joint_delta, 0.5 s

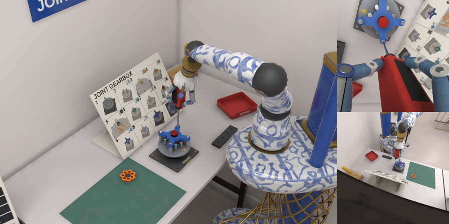R joints -61 45 -110 128 48 60 -17, 378 -166 241, 17 -23 -96, 56 -78 28, 41, tips 0 -26 145, 26 16 146, -24 14 146. Torso joints 581. Base. Camera 662 1025 1148, -16 -77 -62, -98 20 0

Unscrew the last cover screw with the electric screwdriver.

R506500512504504492498485t500531483i460476472m538478473 B500500500
